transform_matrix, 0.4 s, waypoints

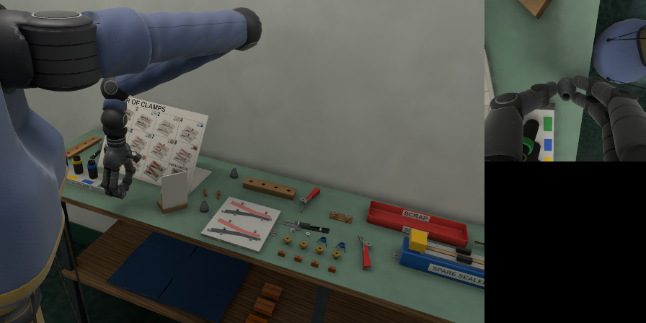R 474 -260 66, 0 0 -100, -86 52 0, 21, tips 0 -23 176, 15 21 178, -15 21 178. Base. Camera -735 -443 863, 85 -16 -49, -16 -99 6
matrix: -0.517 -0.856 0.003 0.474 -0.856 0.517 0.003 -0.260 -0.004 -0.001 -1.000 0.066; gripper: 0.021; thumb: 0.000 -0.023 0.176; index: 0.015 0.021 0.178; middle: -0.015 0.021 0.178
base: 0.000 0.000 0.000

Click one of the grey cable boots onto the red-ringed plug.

matrix: -0.518 -0.855 0.014 0.505 -0.856 0.518 -0.009 -0.226 0.000 -0.017 -1.000 0.144; gripper: 0.006; thumb: 0.000 -0.013 0.173; index: 0.015 0.014 0.175; middle: -0.015 0.014 0.175
